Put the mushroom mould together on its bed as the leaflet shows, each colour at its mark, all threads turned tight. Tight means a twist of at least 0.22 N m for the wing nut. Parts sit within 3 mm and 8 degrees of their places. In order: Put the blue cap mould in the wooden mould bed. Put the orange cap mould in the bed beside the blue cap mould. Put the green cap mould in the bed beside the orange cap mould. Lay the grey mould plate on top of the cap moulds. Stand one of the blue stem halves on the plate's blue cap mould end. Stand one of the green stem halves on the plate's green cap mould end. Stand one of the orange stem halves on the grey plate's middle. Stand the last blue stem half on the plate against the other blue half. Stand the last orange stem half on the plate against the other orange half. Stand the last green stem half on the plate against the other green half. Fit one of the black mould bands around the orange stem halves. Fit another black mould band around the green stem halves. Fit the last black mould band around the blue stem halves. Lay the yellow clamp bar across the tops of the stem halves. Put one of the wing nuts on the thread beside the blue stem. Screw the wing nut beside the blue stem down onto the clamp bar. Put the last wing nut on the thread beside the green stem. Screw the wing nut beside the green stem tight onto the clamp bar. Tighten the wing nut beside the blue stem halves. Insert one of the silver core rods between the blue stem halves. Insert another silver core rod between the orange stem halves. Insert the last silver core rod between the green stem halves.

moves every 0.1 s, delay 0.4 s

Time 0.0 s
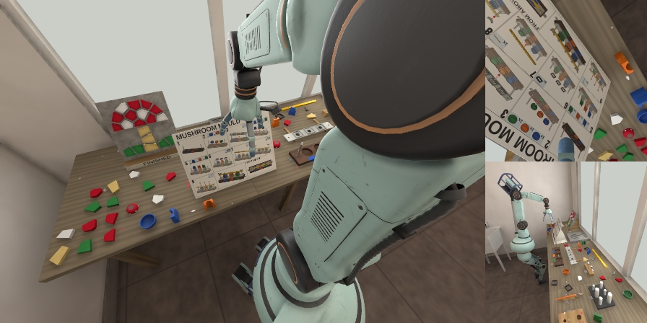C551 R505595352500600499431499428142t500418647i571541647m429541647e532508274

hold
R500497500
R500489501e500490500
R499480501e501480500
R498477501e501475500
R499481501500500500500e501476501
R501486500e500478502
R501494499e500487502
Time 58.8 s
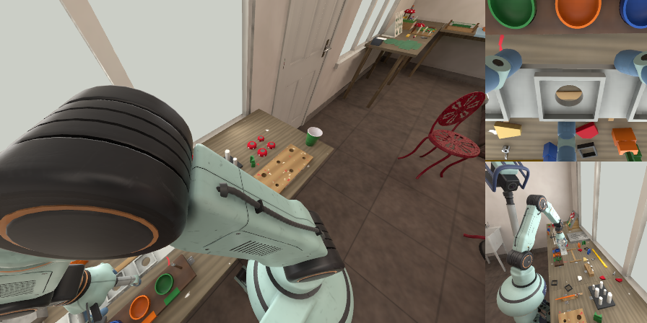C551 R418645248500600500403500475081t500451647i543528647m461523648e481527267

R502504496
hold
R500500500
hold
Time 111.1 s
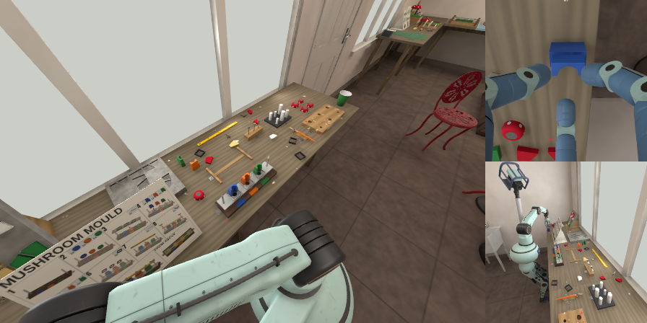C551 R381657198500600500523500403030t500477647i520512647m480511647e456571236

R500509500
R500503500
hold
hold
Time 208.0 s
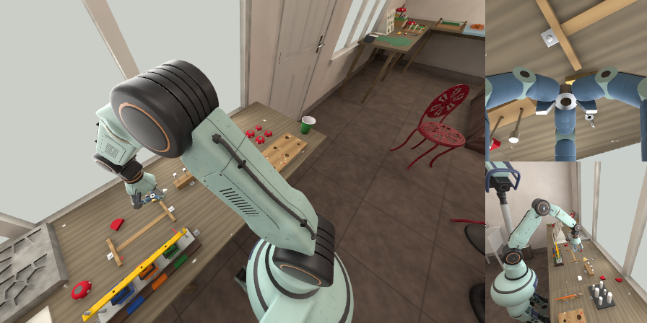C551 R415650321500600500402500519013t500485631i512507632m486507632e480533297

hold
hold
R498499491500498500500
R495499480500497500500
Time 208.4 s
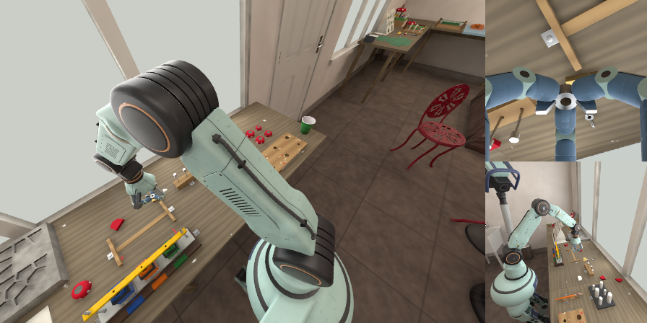C551 R415650321500600500402500519013t500485631i512507632m486507632e480533297

R493498467500495500500
R491497457500493500500
R490497452500492500500
R489497449500492500500
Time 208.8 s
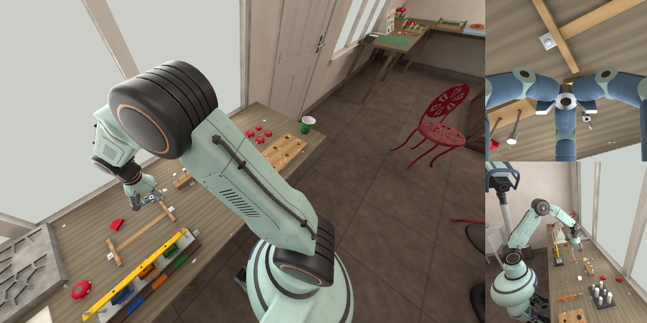C551 R414649318500600500402500518013t500485631i512507632m486507632e479533296

R488496449499492500500
R489496449499492500500
R489497449499492500500
R489497448499491500500
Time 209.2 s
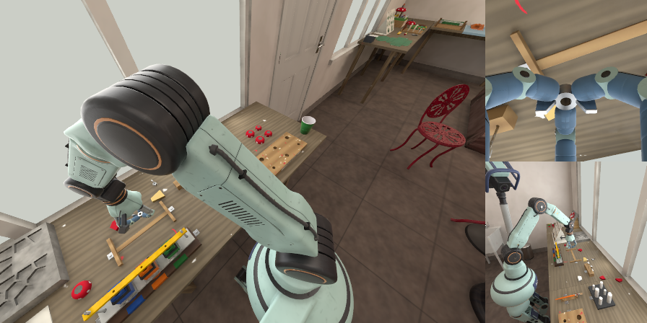C551 R411648299500600501400500507013t500485631i512507632m486507632e478532289

R489497449500491500500
R489497450500492500500
R489497449499492500500
R489498448499491500500
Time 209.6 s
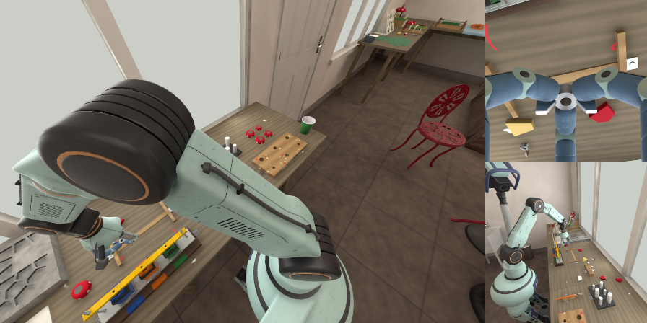C551 R406647277500600500400500495013t500485631i512507632m486507632e476532279

R489502450499492501500
R490506456499493501500m509497494
R493508468499495500500
R496509481500497500500
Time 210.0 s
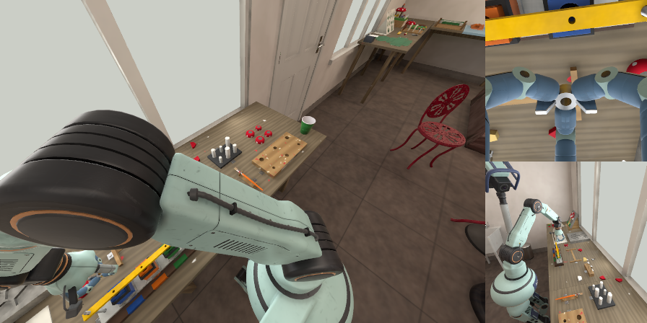C551 R401645254500600500402500482013t500485631i512507632m486507632e473534269

R498507492500498500500
R499503496
hold
hold
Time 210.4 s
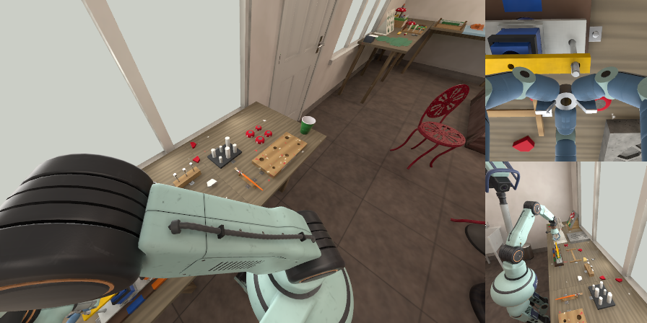C551 R398648238500600500404500473013t500485631i512507632m487507632e469539260

hold
R500502500499500501500
R500504499498500501500
R501505499498500501500i492499496
R501505500
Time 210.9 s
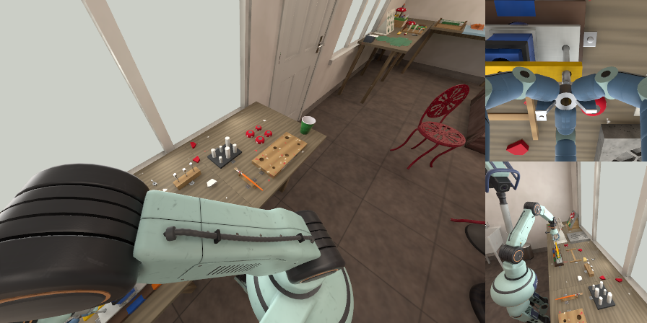C551 R398649236500600500404500472013t500485631i512507632m487507632e468540258

R500504500
R500504500
R500503501
R500503501
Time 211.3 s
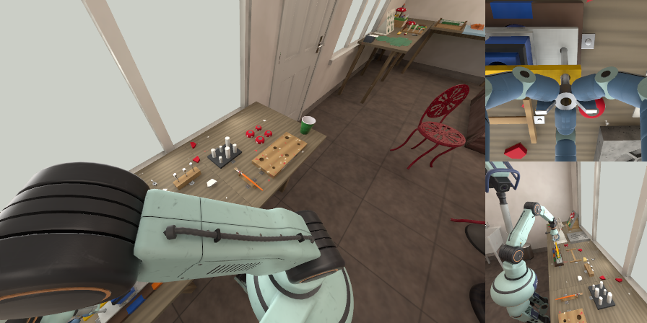C551 R398651236499600498404499472013t500485631i512507632m487507632e468540259

R500504500
R500505500
R500506500
R500506500
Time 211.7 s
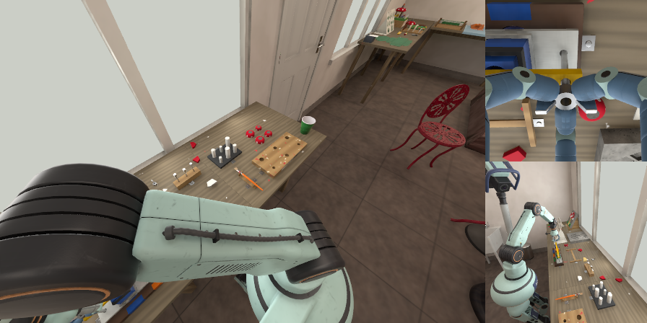C551 R398652236499600498404498472013t500485631i512507632m486507632e467541259

R500505500
R501504500m509497495
R501503499t500501500
R500500500
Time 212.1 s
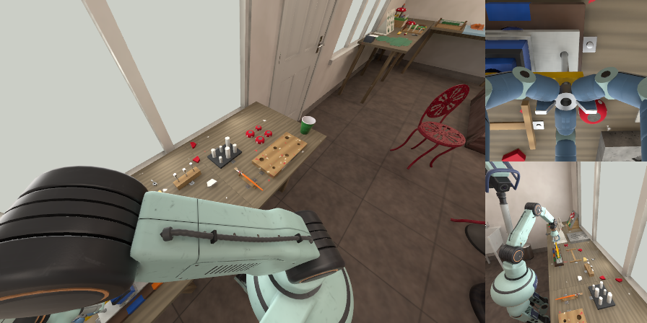C551 R398655236499600498404498472013t500485631i512507632m486507632e466542259

R500499500i493498496
hold
hold
hold
